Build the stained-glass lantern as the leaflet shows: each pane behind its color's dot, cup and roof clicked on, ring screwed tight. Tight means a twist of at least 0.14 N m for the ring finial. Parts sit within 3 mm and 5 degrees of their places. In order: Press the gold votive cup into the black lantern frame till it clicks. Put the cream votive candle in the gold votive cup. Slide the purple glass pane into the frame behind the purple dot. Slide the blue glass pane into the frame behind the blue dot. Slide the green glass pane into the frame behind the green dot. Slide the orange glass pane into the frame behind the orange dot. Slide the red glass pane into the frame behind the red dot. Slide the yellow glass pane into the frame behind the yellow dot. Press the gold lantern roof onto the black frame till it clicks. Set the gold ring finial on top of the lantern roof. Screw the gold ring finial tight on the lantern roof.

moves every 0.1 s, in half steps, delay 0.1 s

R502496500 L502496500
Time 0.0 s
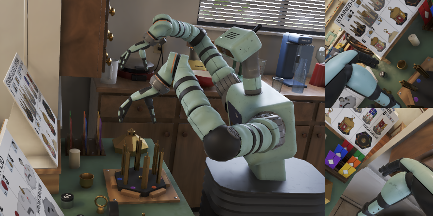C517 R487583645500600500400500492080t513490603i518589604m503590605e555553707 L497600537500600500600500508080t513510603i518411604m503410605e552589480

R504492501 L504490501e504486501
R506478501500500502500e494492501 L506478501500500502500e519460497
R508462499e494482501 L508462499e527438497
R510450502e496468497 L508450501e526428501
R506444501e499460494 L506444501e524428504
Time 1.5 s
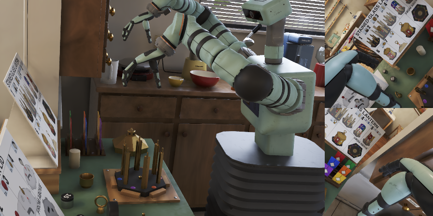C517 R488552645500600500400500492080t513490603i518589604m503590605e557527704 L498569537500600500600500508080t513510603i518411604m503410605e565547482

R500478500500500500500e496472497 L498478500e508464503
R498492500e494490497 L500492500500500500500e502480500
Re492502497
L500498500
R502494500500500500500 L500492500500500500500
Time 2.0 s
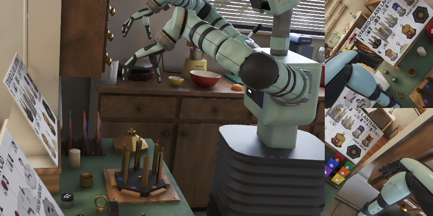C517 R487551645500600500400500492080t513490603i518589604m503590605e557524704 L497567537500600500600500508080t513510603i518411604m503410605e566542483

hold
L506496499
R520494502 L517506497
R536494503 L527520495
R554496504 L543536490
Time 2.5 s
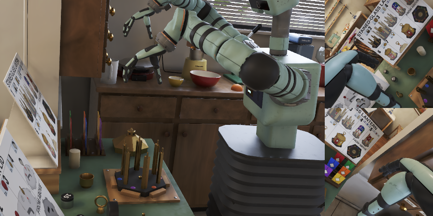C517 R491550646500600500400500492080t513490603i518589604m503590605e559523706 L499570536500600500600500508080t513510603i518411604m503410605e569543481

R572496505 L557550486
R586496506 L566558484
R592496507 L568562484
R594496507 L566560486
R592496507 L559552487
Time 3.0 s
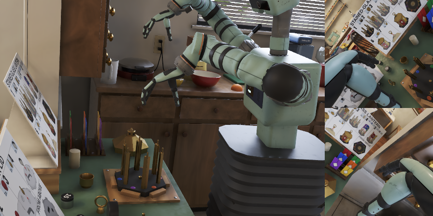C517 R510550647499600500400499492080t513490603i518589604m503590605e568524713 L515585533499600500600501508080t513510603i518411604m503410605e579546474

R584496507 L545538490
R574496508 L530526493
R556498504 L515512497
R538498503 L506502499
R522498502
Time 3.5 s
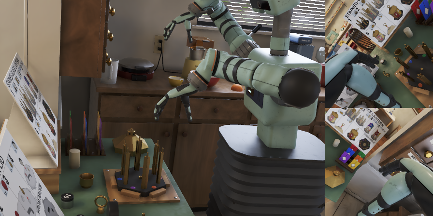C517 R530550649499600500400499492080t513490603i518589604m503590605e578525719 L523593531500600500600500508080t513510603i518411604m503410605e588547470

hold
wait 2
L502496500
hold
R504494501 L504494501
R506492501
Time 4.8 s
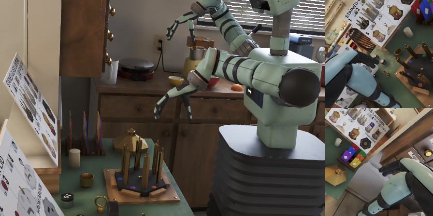C517 R531550649500600500400500492080t513490603i518589604m503590605e579525720 L523593531500600500600500508080t513510603i518411604m503410605e587547471

L501498504500500500500 B510474492
L498496514 B514463488
B518454486
B521447484
B522443483
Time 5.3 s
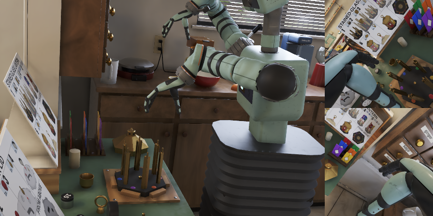C517 R526550667500600500400500495080t513490603i518589604m503590605e577526737 L514593549500600500600500505080t513510603i518411604m503410605e575547487

B522443482
B521445483
B520450485
B517457487
B513467490
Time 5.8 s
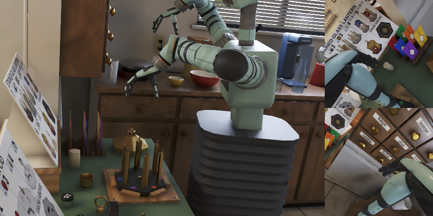C517 R516550706500600500400500502080t513490603i518589604m503590605e571525773 L496592589500600500600500498080t513510603i518411604m503410605e553547523

B508479494
hold
hold
hold
hold
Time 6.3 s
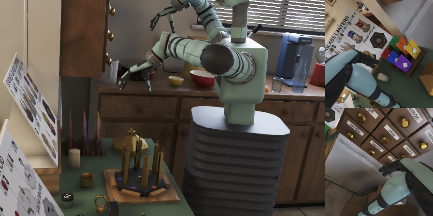C517 R515549714500600500400500504080t513490603i518589604m503590605e570525778 L493593597500600500600500497080t513510603i518411604m503410605e550547529

hold
hold
hold
hold
hold
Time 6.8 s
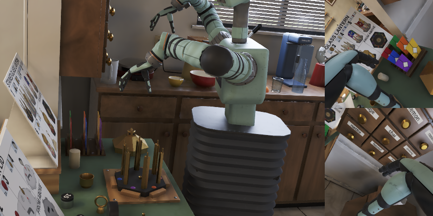C517 R514550715500600500400500504080t513490603i518589604m503590605e570525778 L492593598500600500600500496080t513510603i518411604m503410605e550547529

hold
L497506490500494500500t500498501i500502501m500503500
L489516481500488500500t500492501i500508501m500508500
L484526471500480500500t500489501i500511501m500512500
L481534461500474500500t500488500i500512500m500512500
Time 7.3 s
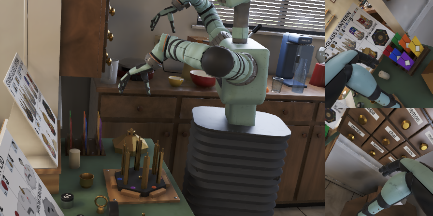C517 R514550714500600500400500504080t513490603i518589604m503590605e570525778 L491595594500600500600500503077t513506604i518416606m503415605e550548529

L475542450500470502500t500495501i500502500m500501500
L474548444498466502500t500482500i500510501m500505500
L472548442498464500500t500498500i500501500m500501500
L470548442500466500500t500486499i500510500m500507500
L470550444500466502500t500506499i500497499m500502500
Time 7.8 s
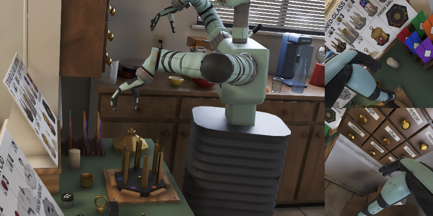C517 R514550714500600500400500504080t513490603i518589604m503590605e570525778 L483608580501600500594499533052t513491605i518427606m504424605e550553528

L472550444498464502500i500498500
L472548444498464502500
L472548444500464502500i500499500
L470548444500464502500
L470550444498464500500
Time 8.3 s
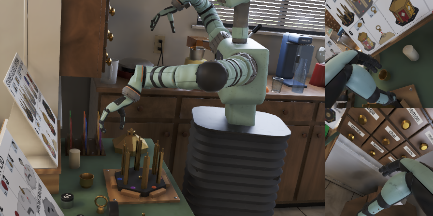C517 R514550714500600500400500504080t513490603i518589604m503590605e570525778 L475621566500600500580500560056t513495604i518426606m504426605e547559529

L470550444498464500500
L472548444500466502500
L472548444500466502500
L471546446498466502500
L473542450498468502500
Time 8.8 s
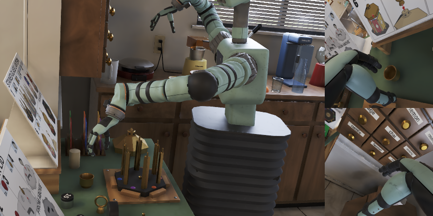C517 R514550714500600500400500504080t513490603i518589604m503590605e570525778 L466637548501600500553499585057t513496604i518426606m504426605e539570533

L479534459498474502500
L486524471500482502500
L491514483500488502500
L497504492
L500498498
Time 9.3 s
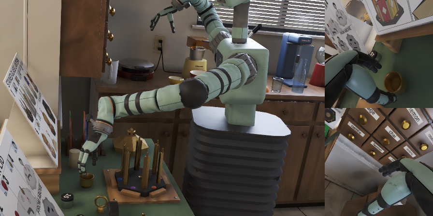C517 R514550714500600500400500504080t513490603i518589604m503590605e570525778 L461645540500600500537500593057t513496604i518426606m504426605e536574536

L502496502500498500500
hold
hold
hold
hold
L500508500
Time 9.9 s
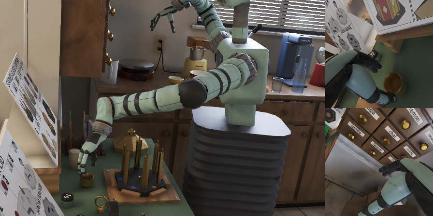C517 R514550714500600500400500504080t513490603i518589604m503590605e570525778 L461645540500600500536500593057t513496604i518426606m504426605e535575537

L498522502
L498530502e489514511
L498532500498502502500
L500526502
L502518500
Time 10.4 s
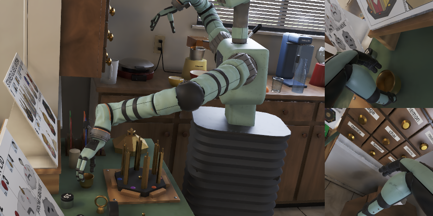C517 R514550714500600500400500504080t513490603i518589604m503590605e570526778 L460652540500600500536500593057t513496604i518426606m504426605e534578539

L504508500
hold
hold
hold
Lt500494500i500504500m500505500
hold
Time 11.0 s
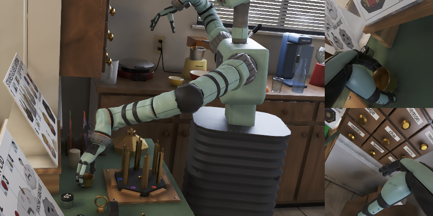C517 R514550714500600500400500504080t513490603i518589604m503590605e570526778 L460655540500600499536501593057t513496604i518426606m504426605e534579539

Lt500494500m500505500
Lt500495500i500504500m500505500
Lt500495500i500504500m500505500
Li500504500m500505500
Lt500501500i500505500m500505500
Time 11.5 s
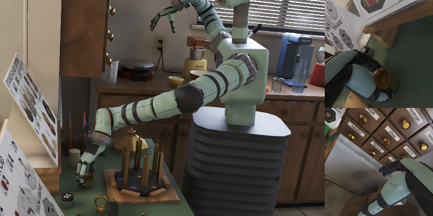C517 R514550714500600500400500504080t513490603i518589604m503590605e570526778 L460655540499600499536501593042t513488604i518433606m504434605e534579539

Li500505500m500501500
Li500506500
Lt500499500i500501500m500501500
Lt500490499i500504499m500504499
Lt501484498i500507498m500506498
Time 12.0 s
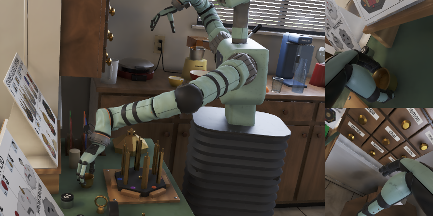C517 R514550714500600500400500504080t513490603i518589604m503590605e570526778 L460655540499600499536501593040t513490604i518437606m504436605e534579539

L502498500t501488499i500506499m500504499
Lt501487499i500507499m500504499
Lt501486498i499508499m500505499
Lt501485498i499509498m500506499
Li499510498
Lt501484497
L502488500
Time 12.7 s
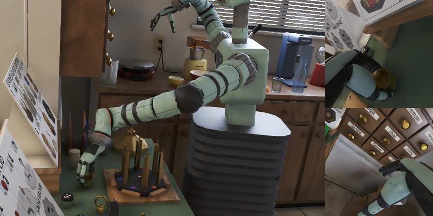C517 R514550714500600500400500504080t513490603i518589604m503590605e570526778 L460655540500600499536501593037t513487604i517438605m503437605e534579539

L502472500i500510498m500506498
L502448500t501483497
L502426500500502500500i500511498m501507498
L506410502500512500500t501481496i499512497
L512400503500526498500t501480496m501508498
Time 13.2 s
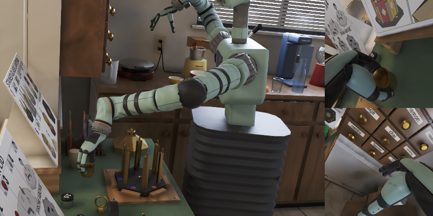C517 R514550714500600500400500504080t513490603i518589604m503590605e570526778 L460640540499600499540501592036t513487604i518438605m504437605e537571535

L524400504500534498500
L538404506502536500500
L552412507502536500500
L565420510500536498500
L575432513500536498500
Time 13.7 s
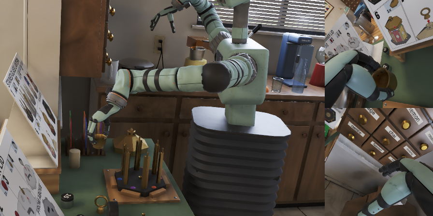C517 R514550714500600500400500504080t513490603i518589604m503590605e570526778 L471616542499600499568501573036t513487604i517438605m504438605e554555526

L585446516500538498500
L593462516502538498500
L599480517502536498500
L593502516500536498500
L579526513502534498500
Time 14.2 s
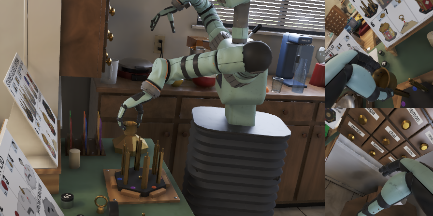C517 R515550714500600500400500504080t513490603i518589604m503590605e570526778 L496609546499600499589501546036t513487604i517438605m504438605e579538525

L555548510502526498500
L528566506502516500500
L510580501502508500500
L504584500
L504580502
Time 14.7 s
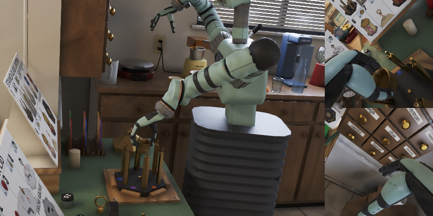C517 R514550714500600500400500504080t513490603i518589604m503590605e570526778 L503628547499600500594501533036t513487604i517438605m504438605e578540524

L506574500
L504562500
L502544502
L502524502
hold
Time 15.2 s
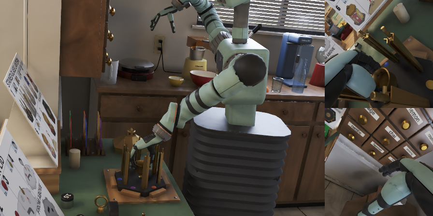C517 R514550714500600500400500504080t513490603i518589604m503590605e570526778 L503643547499600500594501533036t513487604i517438605m504438605e571550522

hold
hold
hold
L500504502496502498500t501476494i500514497m500508498
L498514504496502496500t502470492i500518496m500510497
L500520504t502470491i500518495m500511497
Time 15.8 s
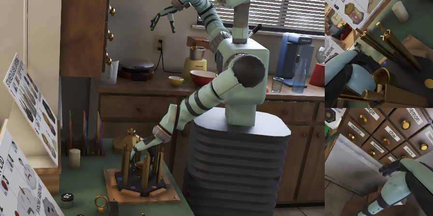C517 R514550714500600500400500504080t513490603i518589604m503590605e570526778 L503645547500600499595500532036t513487604i518438605m504438605e570552522

L502520502498500500500t503469491i499519495m500512497
L502522500e484514501
L502526498
L502522498
hold
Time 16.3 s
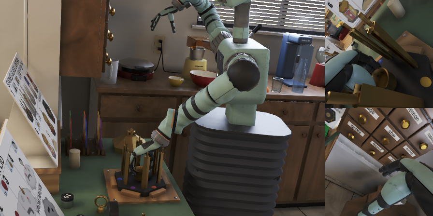C517 R515550715500600500400500504080t513490603i518589604m503590605e570525778 L503648548500600497595500532035t512487604i518439605m503438605e567554522

L502516498
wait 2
L502508498
L502502498
L502496498
L502492498
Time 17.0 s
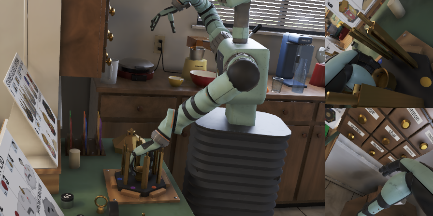C517 R514550714500600500400500504080t513490603i518589604m503590605e570525778 L503648548501600498595500532035t512487604i518439605m503438605e568554522

hold
hold
L504494500
hold
L502494500t501476494i499515496m501509497
Lt500492499i500505499m500503499
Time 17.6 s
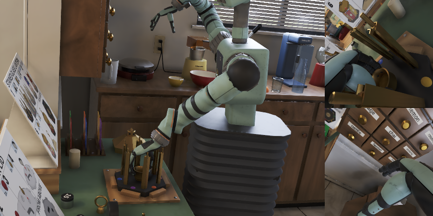C517 R514550714500600500400500504080t513490603i518589604m503590605e570525778 L503648548501600498595500532037t513488605i518438605m503438606e568553522

Lt500501500i500499500m500499500
Lt500501500i500499500
Lt500501500i500498500m500498500
Lt500502500i500498500m500498500
Lt500504500i500495500m500494500
Lt500507500i500491500m500492500
Lt500504500i500493500
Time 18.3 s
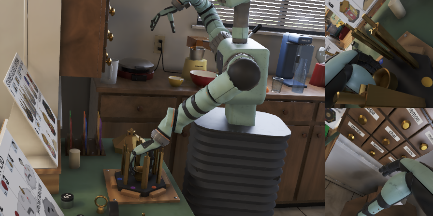C517 R514550714500600500400500504080t513490603i518589604m503590605e570525778 L503647548501600498595500532048t513493605i518432605m503432606e568553522

hold
Lt500499500
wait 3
L502494500
L502480500
L502462502
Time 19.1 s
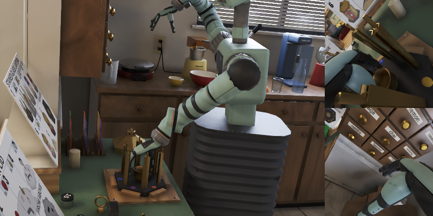C517 R514550714500600500400500504080t513490603i518589604m503590605e570525778 L503646548501600498595500532053t513494605i518428605m503428606e569552522

L502440502
L502424500
L502416500
L500412502
L496414504500494500500
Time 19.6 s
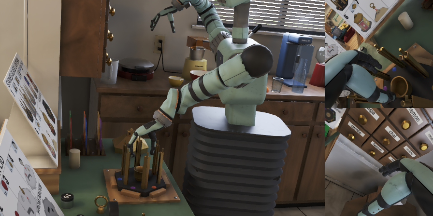C517 R514550714500600500400500504080t513490603i518589604m503590605e570525778 L503626548501600498595500532053t513494605i518428605m503428606e578541524

L487422507500488500500
L463444516500482500500
L438468526500478500500
L420494535502476500500
L409514538500472502500
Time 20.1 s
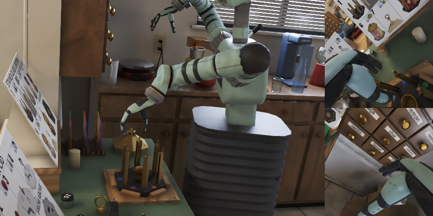C517 R514550714500600500400500504080t513490603i518589604m503590605e570525778 L490614553501600499588499548053t513494605i518428605m503428606e568546524

L407528538500472502500e382568522
L411536538500472502500
L413540538498470504500
L415546538498470504500
L415548536500472502500
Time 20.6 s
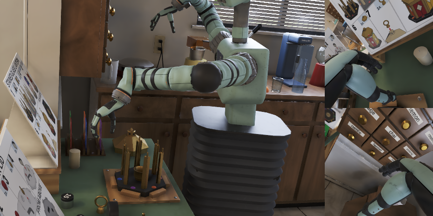C517 R514550714500600500400500504080t513490603i518589604m503590605e570525778 L465625563502600500571499570053t513494605i518428605m503428606e538563534

L418550535500472502500
L428546531498474504500
L440540526498478504500
L457528517498486504500
L473518510500490504500
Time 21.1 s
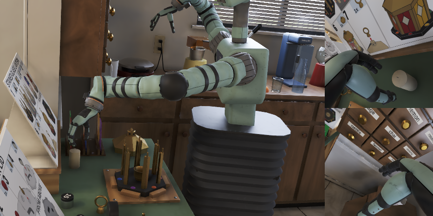C517 R514550714500600500400500504080t513490603i518589604m503590605e570525778 L446636571502600500554499584053t513494605i518428605m503428606e521575552

L488508503
hold
hold
L502498500
L502500500
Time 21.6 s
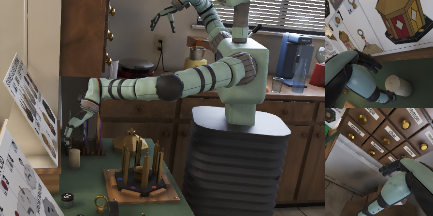C517 R514550714500600500400500504080t513490603i518589604m503590605e570525778 L444638572501600500552500585053t513494605i518428605m503428606e520576554

L502512500t500499500m500501500
L502524500
L502536500500498502500
L502540500
L504534500
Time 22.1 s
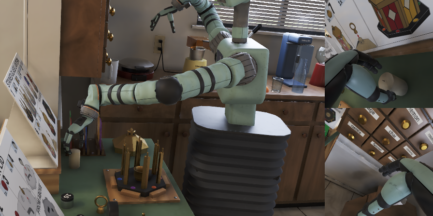C517 R514550714500600500400500504080t513490603i518589604m503590605e570525778 L444645572500600500551500586052t513493605i518428605m503429606e519579556

L504524500
L502510500
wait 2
Lt500498500i500503500m500503500
Lt500496500i500505500m500505500
Lm500505500
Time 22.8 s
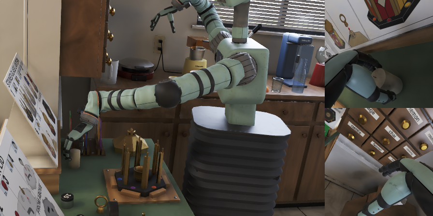C517 R514550714500600500400500504080t513490603i518589604m503590605e570525778 L444649572500600500552500586050t513492605i518429605m503430606e519582557

Lt500496500i500505500m500506500
Lt500496500i500505500m500506500
Lt500496500i500505500m500506500
Lt500496500i500505500m500506500
Lt500496500i500505500m500506500
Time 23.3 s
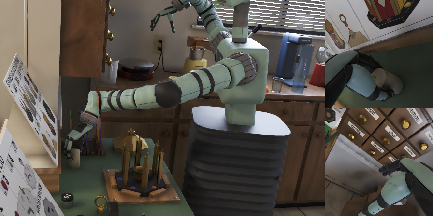C517 R514550714500600500400500504080t513490603i518589604m503590605e570525778 L444649572500600500552500586036t513487605i518437605m503439606e519582557

Lt500499500i500505500m500501499
Lt499500500i500505500
Lt500495499i500502499m501503499
Lt500488498i499505499m501506499
Lt501485497i499506498
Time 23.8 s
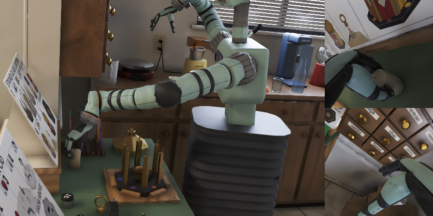C517 R514550714500600500400500504080t513490603i518589604m503590605e570525778 L444649572500600500552500586033t513487605i518441606m503440605e519582557

Lt501487498
Li500507498m500506498
Lm500507498
hold
hold
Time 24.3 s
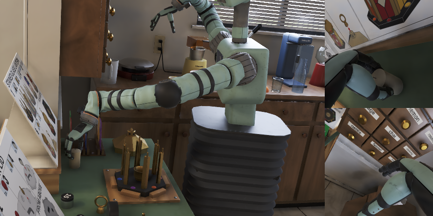C517 R514550714500600500400500504080t513490603i518589604m503590605e570525778 L444649572500600500552500586031t513485605i518441605m503441605e519582557

L502494498
L504480498500502500500e496484496
L504460498500506500500
L510436497500510500500
L518418493500516500500t500486497
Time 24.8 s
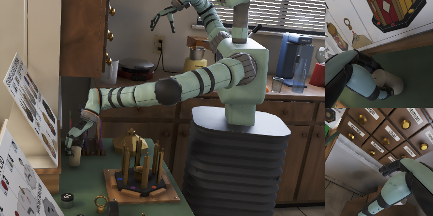C517 R514550714500600500400500504080t513490603i518589604m503590605e570525778 L445646571500600500553500585031t513485605i518441605m503442606e520579555

L533408488500522500500t501484497i499508499
L547406481500524500500t501482496i499509498m500507497
L560412474500524498500m500508497
L570420471500524498500
L578428467500526498500
